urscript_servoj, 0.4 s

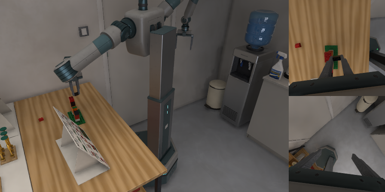R joints 35 145 -119 141 66 -18 73, -43 -538 326, 0 0 -100, -95 -31 0, 128. L joints 16 73 -43 125 -119 79 26, 380 423 177, 0 0 -100, -36 -93 0, 30. Torso joints 931. Base. Camera -821 1315 1030, 46 -71 -53, -84 -55 0
servoj([0.6161, 2.5261, -2.0733, 2.4688, 1.1544, -0.3067, 1.2715]) # right
rq_move(0) # right
servoj([0.2798, 1.2770, -0.7484, 2.1898, -2.0725, 1.3808, 0.4493]) # left
rq_move(195) # left
set_torso([0.931])
set_base([0.000, 0.000, 0.0000])

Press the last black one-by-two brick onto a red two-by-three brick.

servoj([0.2538, 1.3796, -0.7426, 2.1202, -1.9960, 1.2676, 0.2051]) # left
rq_move(255) # left
set_base([0.000, 0.000, 0.0001])
